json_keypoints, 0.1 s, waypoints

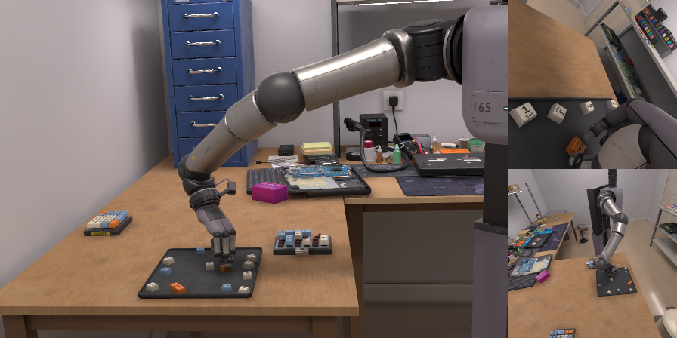R 335 -456 26, 0 0 -100, 22 97 0, 10, tips 13 23 105, 13 54 106, 5 37 62, -8 34 55. Base. Camera 1040 461 464, -64 -74 -21, -75 66 -5
{"arm": {"points": [335.4, -455.4, 145.8, 331.7, -470.4, 25.8, 338.5, -440.9, 25.7], "thumb": [12.9, 22.7, 104.6], "index": [12.6, 54.1, 106.0], "middle": [5.3, 36.9, 61.8], "ring": [-8.2, 33.9, 55.3]}, "base": [0.0, 0.0, 0.000]}

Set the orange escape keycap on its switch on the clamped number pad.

{"arm": {"points": [335.7, -456.2, 137.8, 333.3, -466.3, 17.8, 337.8, -446.8, 17.7], "thumb": [12.9, 28.7, 104.6], "index": [14.1, 43.9, 105.2], "middle": [5.2, 37.0, 61.3], "ring": [-8.2, 33.9, 55.4]}, "base": [0.2, 0.3, 0.000]}
